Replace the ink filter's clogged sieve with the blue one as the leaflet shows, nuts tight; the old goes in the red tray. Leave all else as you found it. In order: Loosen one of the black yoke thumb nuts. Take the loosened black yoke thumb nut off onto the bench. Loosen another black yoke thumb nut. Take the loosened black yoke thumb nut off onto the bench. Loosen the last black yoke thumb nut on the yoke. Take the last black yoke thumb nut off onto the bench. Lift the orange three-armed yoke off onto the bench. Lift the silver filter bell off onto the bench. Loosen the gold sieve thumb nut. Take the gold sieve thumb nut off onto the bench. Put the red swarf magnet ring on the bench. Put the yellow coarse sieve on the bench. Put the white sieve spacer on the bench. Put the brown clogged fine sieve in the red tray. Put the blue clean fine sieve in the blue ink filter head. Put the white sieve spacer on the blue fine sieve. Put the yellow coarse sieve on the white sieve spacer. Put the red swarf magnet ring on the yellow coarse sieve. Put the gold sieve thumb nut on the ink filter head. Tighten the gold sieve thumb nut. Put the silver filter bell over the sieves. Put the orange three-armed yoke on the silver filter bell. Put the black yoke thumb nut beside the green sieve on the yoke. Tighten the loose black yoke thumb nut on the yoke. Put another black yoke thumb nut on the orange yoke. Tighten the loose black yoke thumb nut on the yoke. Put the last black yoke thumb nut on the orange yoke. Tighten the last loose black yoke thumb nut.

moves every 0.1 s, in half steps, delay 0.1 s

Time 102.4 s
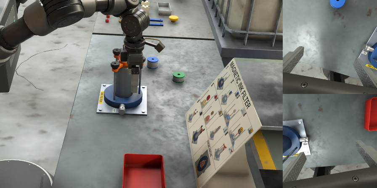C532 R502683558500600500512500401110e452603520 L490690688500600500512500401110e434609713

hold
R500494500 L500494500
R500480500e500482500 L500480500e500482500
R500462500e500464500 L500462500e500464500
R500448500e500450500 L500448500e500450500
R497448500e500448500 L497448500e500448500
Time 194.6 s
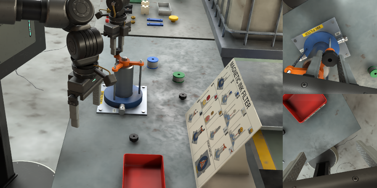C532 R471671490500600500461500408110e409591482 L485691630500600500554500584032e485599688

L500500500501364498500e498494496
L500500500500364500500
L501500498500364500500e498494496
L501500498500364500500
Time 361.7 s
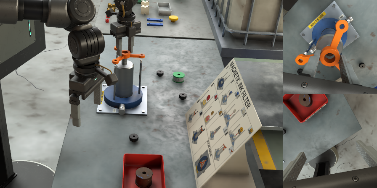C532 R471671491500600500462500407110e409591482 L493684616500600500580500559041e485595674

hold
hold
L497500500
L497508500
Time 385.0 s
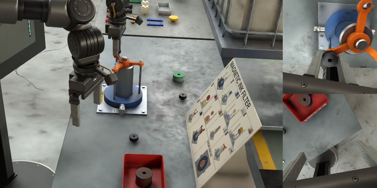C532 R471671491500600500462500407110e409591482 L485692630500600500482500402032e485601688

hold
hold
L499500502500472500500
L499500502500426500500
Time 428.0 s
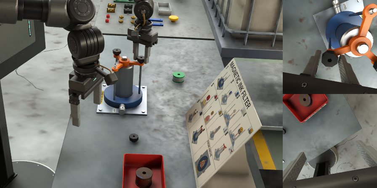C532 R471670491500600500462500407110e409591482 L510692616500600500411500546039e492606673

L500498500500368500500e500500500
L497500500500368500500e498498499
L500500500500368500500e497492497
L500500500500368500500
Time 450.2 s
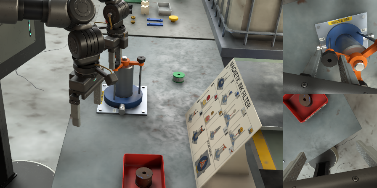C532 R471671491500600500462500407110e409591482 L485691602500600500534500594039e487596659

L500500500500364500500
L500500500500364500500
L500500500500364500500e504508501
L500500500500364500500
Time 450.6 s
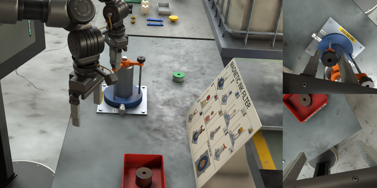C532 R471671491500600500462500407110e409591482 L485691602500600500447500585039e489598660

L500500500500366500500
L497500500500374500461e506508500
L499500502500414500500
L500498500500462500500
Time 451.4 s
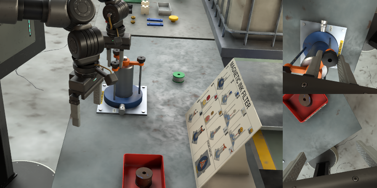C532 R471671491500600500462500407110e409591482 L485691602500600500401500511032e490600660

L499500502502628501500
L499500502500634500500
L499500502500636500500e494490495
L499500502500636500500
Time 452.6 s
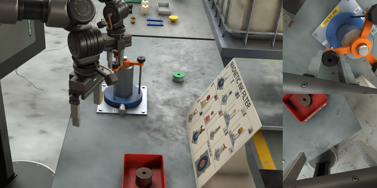C532 R471671491500600500462500407110e409591482 L485692602500600500591500541032e487595659

L499500502501636498500
L499500502501634498500
L499500502501636498500e491488495
L499500502501636498500
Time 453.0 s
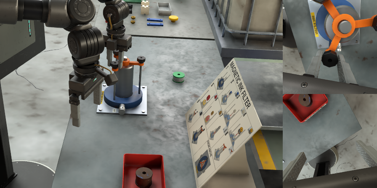C532 R471671491500600500462500408110e409591482 L485692602500600500589500454032e486594658

L500500503500636500500
L500500503500636500500e493488496
L499500502500634500500
L499500502500628500500
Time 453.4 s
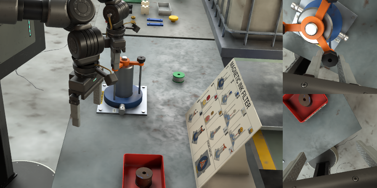C532 R471670491500600500462500408110e409591483 L485692602500600500520500402032e484592657

L500500500500586500500
L500500500500540500500
hold
hold
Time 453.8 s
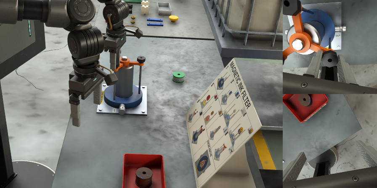C532 R471671491500600500462500407110e409591482 L485692602500600500470500404032e483591656

hold
L500500500500500500510
L500500500500500500507
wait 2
L500498500500472500500
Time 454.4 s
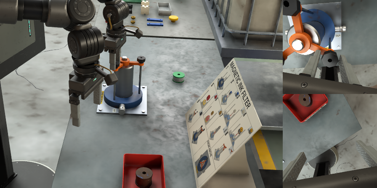C532 R471671491500600500462500407110e409591482 L485692602500600500470500405039e483591656

L499498502500424500500e500500503
L499500502500384500500
L499500502500368500500
L500500500500366500500e507510504
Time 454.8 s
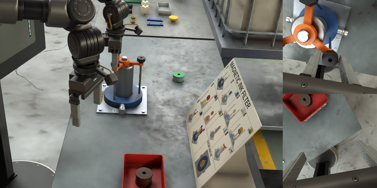C532 R471671491500600500462500407110e409591482 L485692602500600500511500401039e484591657

L500500500500364500500
L500500500500364500500
L500500500498364499500e505508504
L500500500498364499500
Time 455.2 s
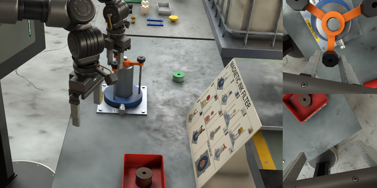C532 R471670491500600500462500407110e409591482 L485692602499600500584501446039e485593658

L500500500500364500500
L500500500500366500500e506508500
L500500500500364500500
L500500500500364500500
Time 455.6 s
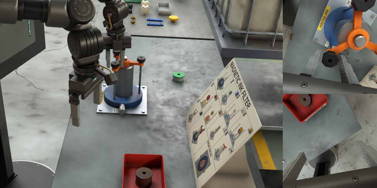C532 R471670491500600500462500408110e409591482 L485692602500600500595500533039e487595658

L500500500500364500500e506510502
L500500500500364500500
L499500502500364500500
L499500502500364500500e504508501
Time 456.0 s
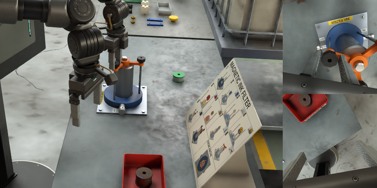C532 R471671491500600500462500407110e409591482 L485692602500600500533500594039e488597659

L500500500500364500500
L500498500500364500500
L500500500500364500500e504508501
L500500500500364500500
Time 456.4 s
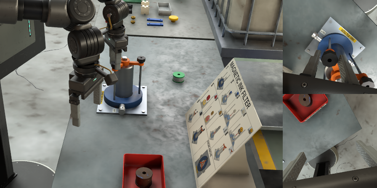C532 R471670491500600500462500407110e409591482 L485691602500600500447500585039e489599659

L500500500500366500500
L498500499500392500461e504506501
L500500500500438500500
hold
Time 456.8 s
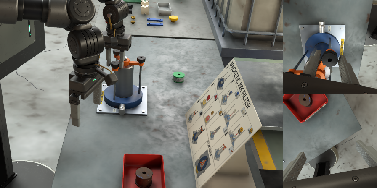C532 R471670491500600500462500408110e409591483 L485692602500600500401500516039e490600660

hold
L499500502500528500500
L499500502500574500500
L499500502500616500500e496492499
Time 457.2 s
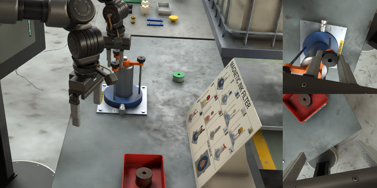C532 R471670491500600500462500407110e409591483 L485692602500600500401500511033e490600659

L499500502500634500500
L499500502500634500500
L499500502502634501500e494490498
L499500502502636501500
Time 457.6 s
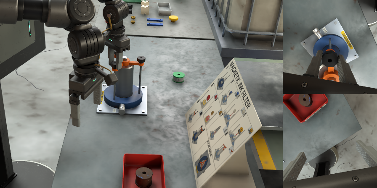C532 R471671491500600500462500407110e409591482 L485692602500600500440500580033e489599659

L499500502502636501500
L499500502502636501500e493488496
L499500502500636500500
L499500502501636498500
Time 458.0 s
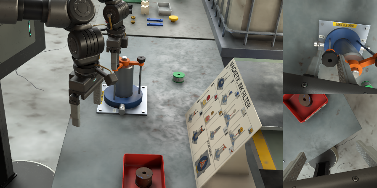C532 R471671491500600500462500408110e409591482 L485692602500600500525500597033e488597659

L499500502501634498500e494488495
L499500502501634498500
L499500502501636498500
L499500502501638498500e491488495
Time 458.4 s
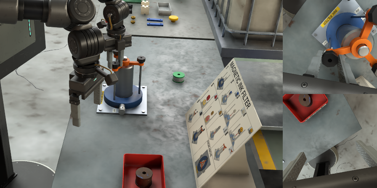C532 R471670491500600500462500407110e409591482 L485692602500600500591500542033e487595658

L499500502501636498500
L499500502501636498500
L499500502501636498500e493488496
L499500502500638500500
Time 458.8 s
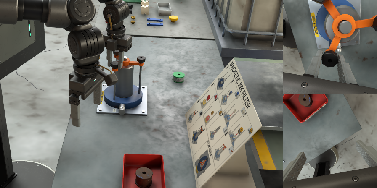C532 R471671491500600500462500408110e409591482 L485692602500600500589500455033e485593658

L499500502500636500500
L499500502500636500500e493488496
L499500502500636500500
L499500502500608500500
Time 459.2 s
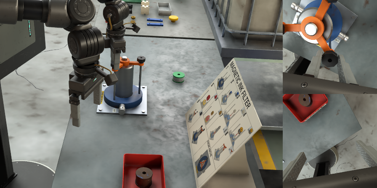C532 R471671491500600500462500408110e409591482 L485692602500600500519500402033e484592657

L499500502500562500500
hold
hold
hold
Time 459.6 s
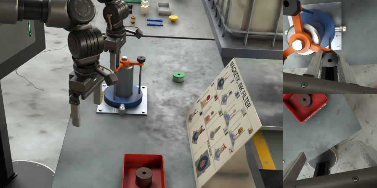C532 R471671491500600500462500407110e409591482 L485692602500600500470500405033e484591656

L499500502500498500510
L499500502500498500507
hold
L500498500
L501498498498474499500
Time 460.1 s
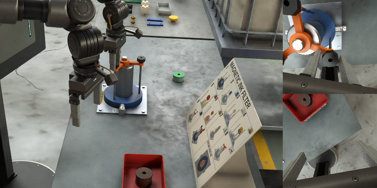C532 R471671491500600500462500407110e409591482 L485692602500600500471500404040e484591656

L501500498498426499500e502502501
L500500500500386500500
L500500500500368500500
L500500500500366500500e506508505
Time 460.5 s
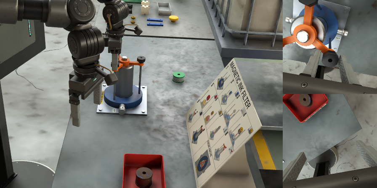C532 R471670491500600500462500407110e409591482 L485692602500600500511500401040e484591657

L500500500500364500500
L500500500500364500500
L500500500500364500500e506508505
L500500500498364499500
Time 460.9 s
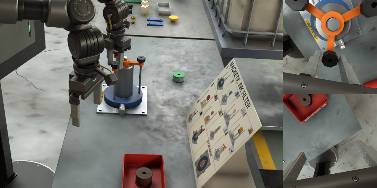C532 R471671491500600500462500407110e409591482 L485692602500600500584500446040e485593657

L499500502498366499500
L499500502500366500500e507508504
L500500500500366500500
L500498500500364500500
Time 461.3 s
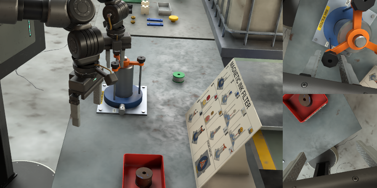C532 R471670491500600500462500408110e409591482 L485692602500600500595500532040e487595658

L498500499500366500500e506510502
L500500500500364500500
L500500500500364500500e504506501
L500500500500364500500
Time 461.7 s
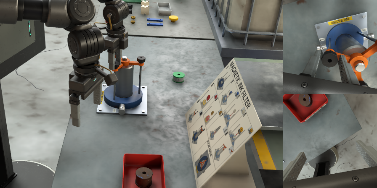C532 R471671491500600500462500407110e409591482 L485692602500600500534500594040e488597659

L499500502500364500500
L500500500500364500500e503508503
L500500500500366500500
L500500500500364500500
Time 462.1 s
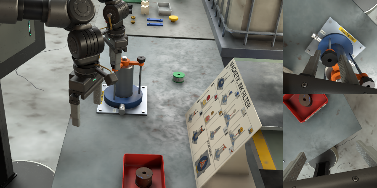C532 R471671491500600500462500407110e409591482 L485692602500600500448500585040e489599659

L497500500500366500500e506508502
L500500500500364500500
L500500500500366500500
L500500500500364500500e504508501
